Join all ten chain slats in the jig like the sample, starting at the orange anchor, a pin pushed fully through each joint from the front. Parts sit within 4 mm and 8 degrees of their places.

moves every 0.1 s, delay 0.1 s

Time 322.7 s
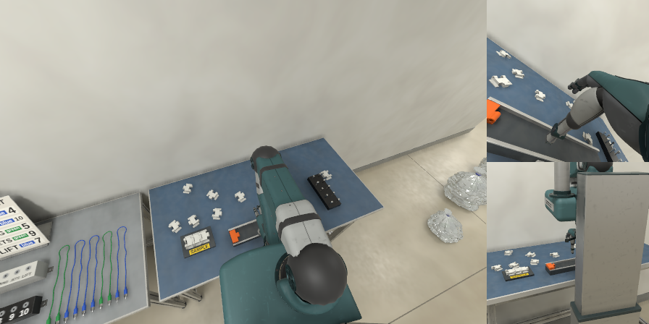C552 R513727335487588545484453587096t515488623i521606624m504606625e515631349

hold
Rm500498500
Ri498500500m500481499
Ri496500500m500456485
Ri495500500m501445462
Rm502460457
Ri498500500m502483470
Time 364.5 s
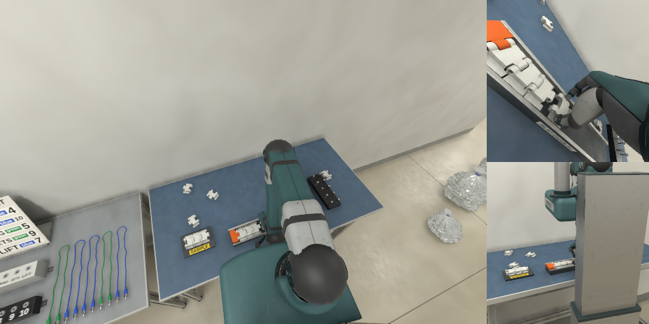C552 R524755344517598512466495594023t515520624i516572626m507545564e524625351

R496501499494500501500
R493500498497500502500
R492500497499500502500
R492500497499500502500
R494500498499500502500
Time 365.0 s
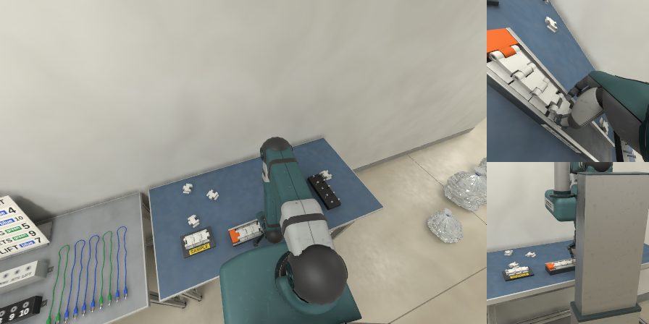C552 R521756342515599506466499594023t515520624i516572626m507545564e521623351

R496500499
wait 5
Rt501505499i500495499
Rt500499500i500499500
Rt500498500i500502500
R500499500t500496500i500505500
R500492500t500495500i500509500m500499503
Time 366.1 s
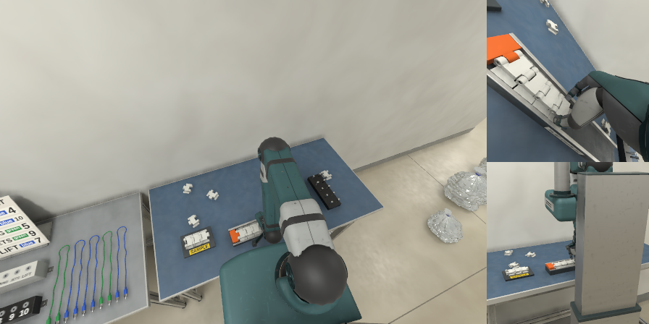C552 R520756342514599505466500594026t515517624i515572626m507545564e520623351

R500482502t500497500i500509500m500499506
R499469506i500508500m500500506
R498457511i500501500m500500506
R498449514i500498500m500500505
R498446516
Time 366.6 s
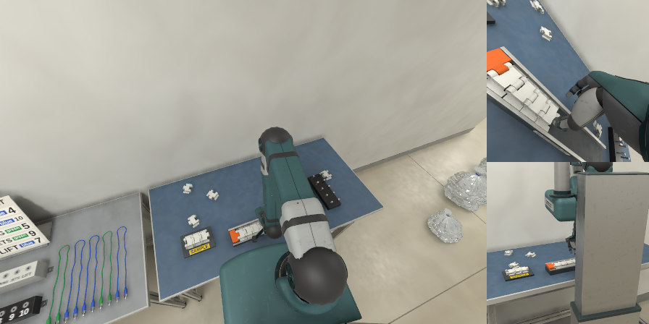C552 R519740345514599505466499594033t515514624i515581626m507544572e520603350

R497445517
R497444517
R497444516
R498446516
R498450515
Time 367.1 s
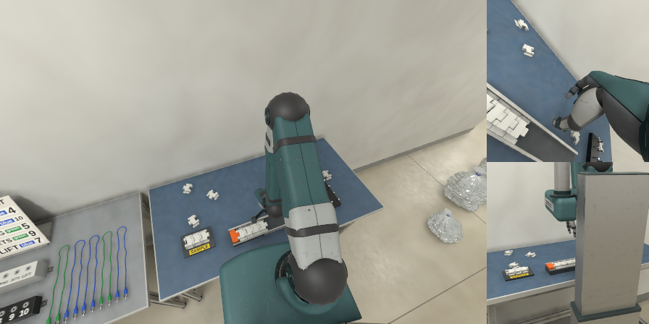C552 R518711354514599506466499594032t515514624i515579626m507544574e522568335

R498455514
R498465511
R499475508
R499487504
R500496502
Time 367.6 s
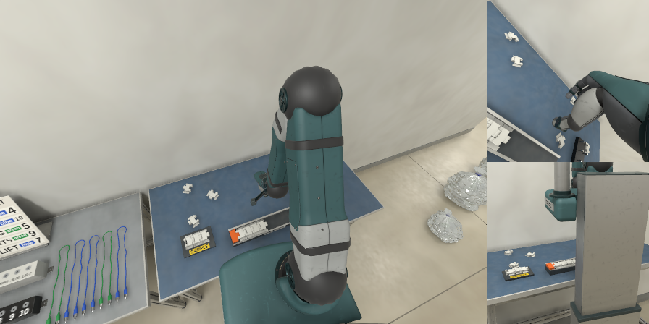C552 R517692360514599505466499594032t515514624i515579626m507544574e525551320

hold
hold
R500500500 B500500501
B500500510
B500500527
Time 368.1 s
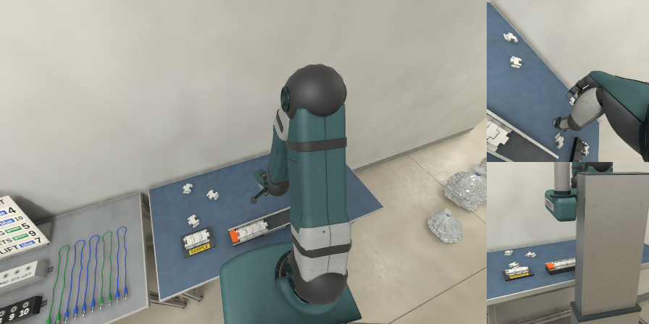C552 R517691360514599505466500594032t515514624i515579626m507544574e524551320

R499500500 B500500545
B500500558
R499500499 B500500562
B500500558
B500500547
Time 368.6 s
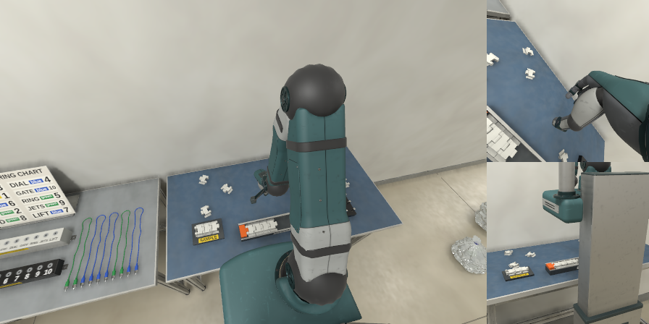C552 R517691360514599505466500594032t515514624i515579626m507544574e523551320

B500500530
B499500512
R501500501 B493500501
B487500498
R501499498 B487500499
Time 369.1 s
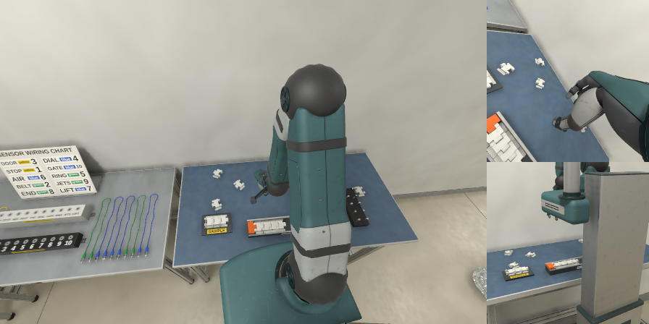C553 R517692360514599505466500594032t515514624i515579626m507544574e525551318

B493500497
B499500490
B501500479
B501500467
B500500457
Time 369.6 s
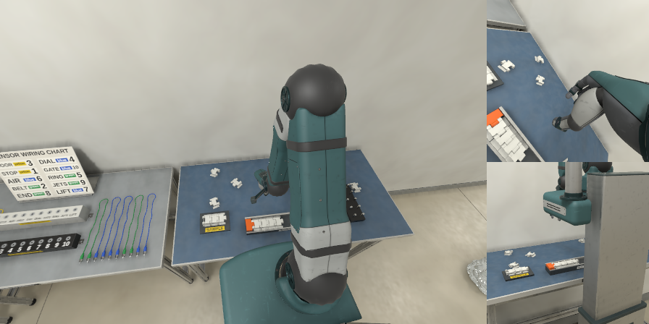C553 R517692360514599505466500594032t515514624i515579626m507544574e526551319

R501499498 B500500447
R501500500 B500500438
B500500431
B500500426
B500500423
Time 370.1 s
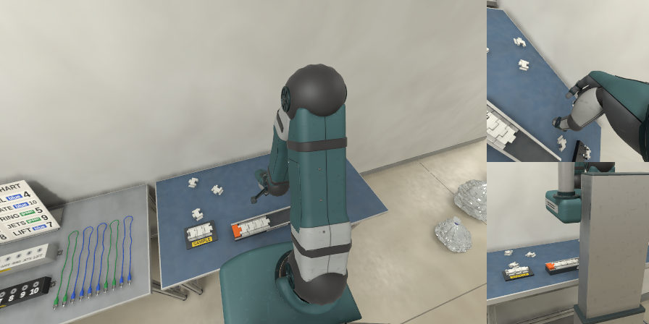C553 R517691360514599505466500594032t515514624i515579626m507544574e527551320

B500500420
B500500420
B500500421
B500500425
B500500431
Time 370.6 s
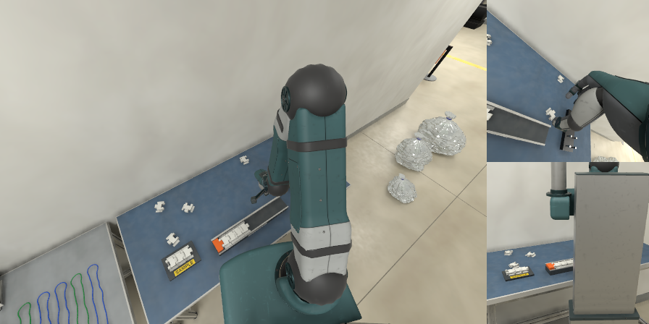C552 R517691360514599505466500594032t515514624i515579626m507544574e527551320

B500500437
B500500445
B500500453
B500500464
B500500476
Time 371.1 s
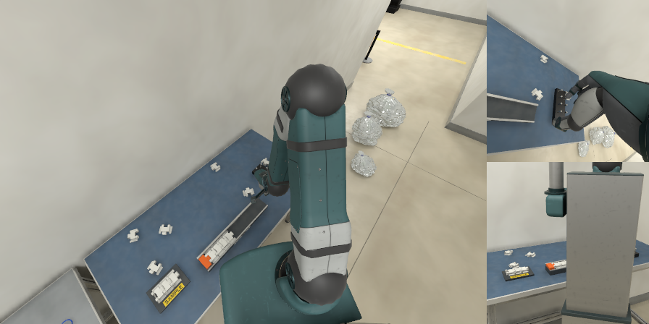C552 R517691360514599505466500594032t515514624i515579626m507544574e525551320

B500500488
R499500500
hold
hold
B500500500
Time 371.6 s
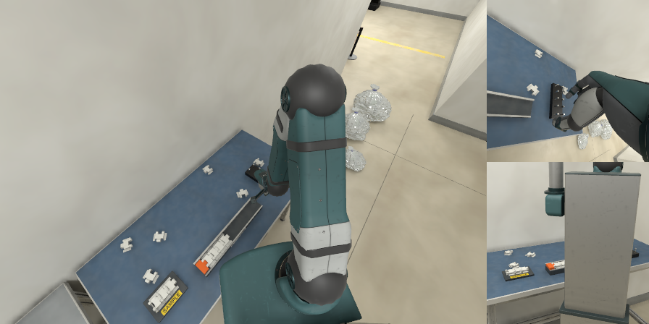C552 R517691360514599505466500594032t515514624i515579626m507544574e525551320

R500501500
R500505500e500505500
R500511500e500511499
R500516500e500516499
R500520500e500520501
R500525500e499524504
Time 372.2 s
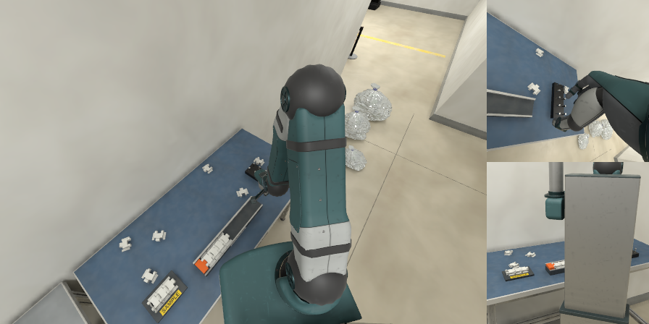C552 R517692360514599505466500594032t515514624i515579626m507544574e525553321

R500526500e499525504
R500524500e500524502
R500522500e500522500
R500521500e500521499
R500521500e500521499
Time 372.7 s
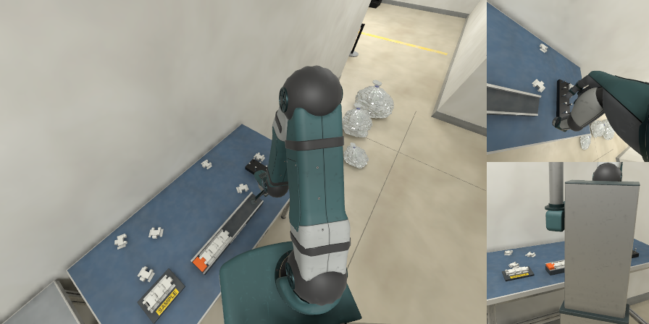C552 R517693360514599505466500594032t515514624i515579626m507544574e524554322

R500521500e500521500
R500520500e500521500
R500521500e500521501
R500520500e500520499
R500520500e500521499
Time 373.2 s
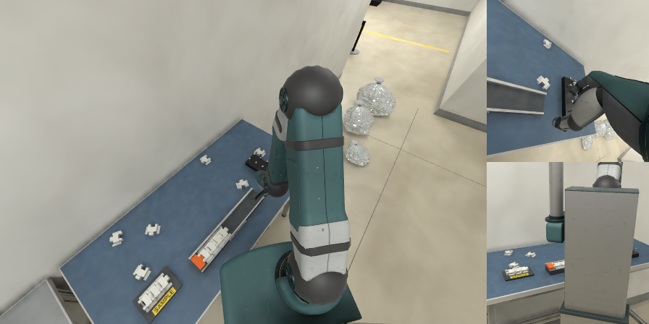C552 R517693360514599505466500594032t515514624i515579626m507544574e524554322

R500521500e500521500
R500521500e500521500
R500521500e500521500
R500520500e500520499
R500521500e500521500
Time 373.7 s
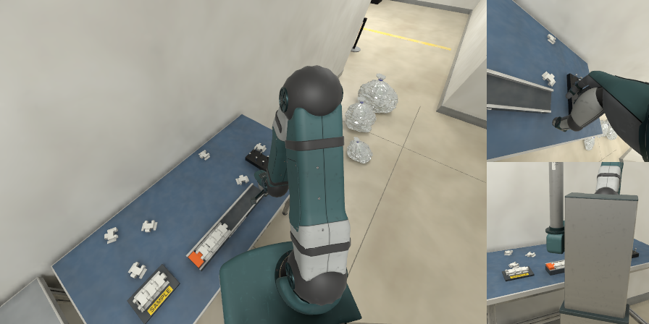C552 R517693360514599505466500594032t515514624i515579626m507544574e524554322

R500521500e500521500
R500521500e500521500
R500518500e501519497
R500514500e501515493
R500509500e501510495
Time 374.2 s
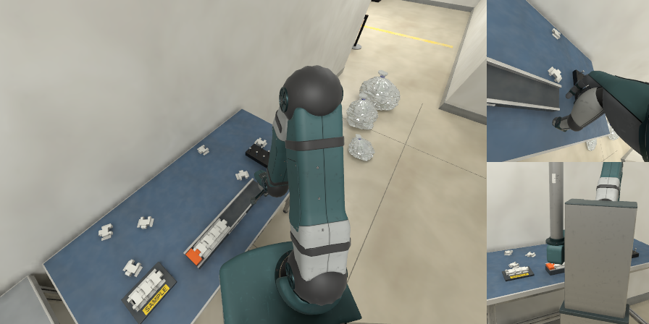C552 R517692360514599505466500594032t515514624i515579626m507544574e525553321

hold
hold
hold
hold
R498500499
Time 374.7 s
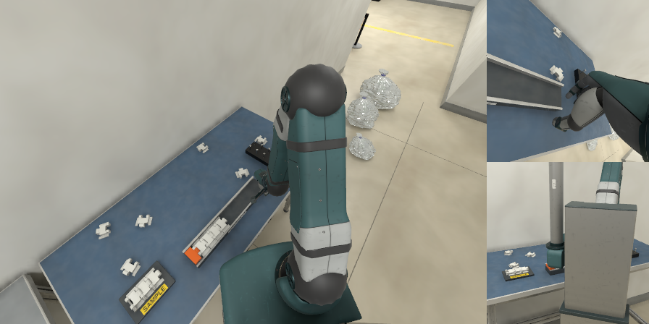C552 R517691360514599505466500594032t515514624i515579626m507544574e525551320

R487497498500498502500
R473495496499496503500
R456496492499493504500
R443498488499489504500
R436500484498487504500
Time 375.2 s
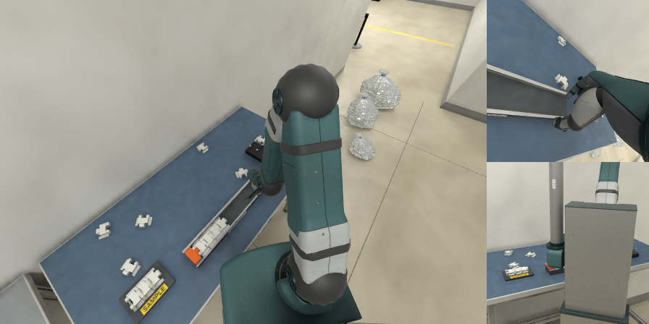C552 R503690358509599505459499591032t515514624i515579626m507544574e516550317

R433501480498486504500
R433501477498486504500
R433502475498486504500
R434503473498486504500
R435503470498486503500
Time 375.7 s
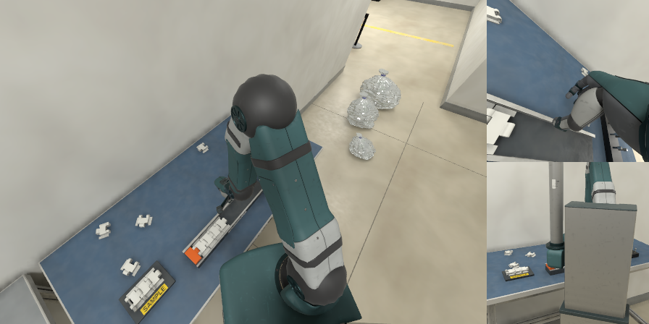C552 R470690348502600503437499578032t515514624i515579626m507544574e499552310

R436503467497487503500
R438504465497488503500
R439504463497488503500
R440504461498488503500
R442505459497489503500
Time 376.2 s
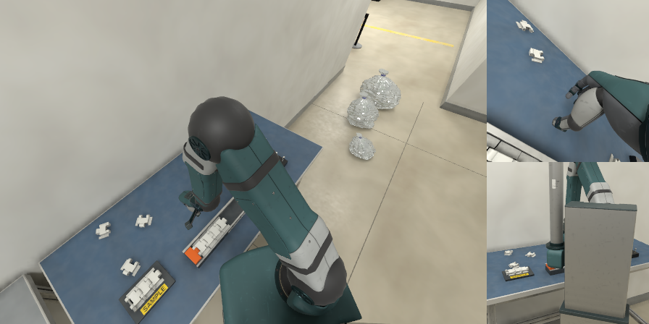C552 R438692331498600499421499562032t515514624i515579626m507544574e484556300

R444505457497490502500
R446506455497490502500
R447507453497490502500
R449508452497491502500
R452509451496492502500
